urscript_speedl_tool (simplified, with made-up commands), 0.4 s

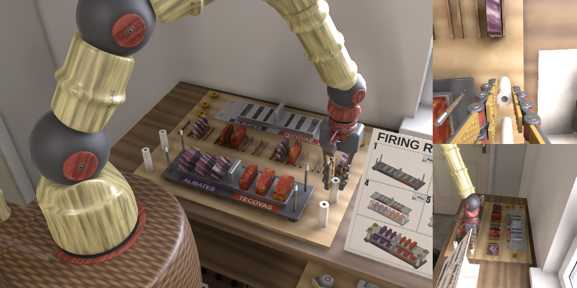R 236 870 889, 0 100 0, 88 0 -47, 19. Base. Camera 956, -5 63 77, 100 8 0

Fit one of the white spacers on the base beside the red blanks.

speedl(in_tool([-0.060, -0.051, -0.180, 0.00, -0.01, 0.00]), a=5)
rq_move(254)
set_base([0.000, 0.000, 0.000])
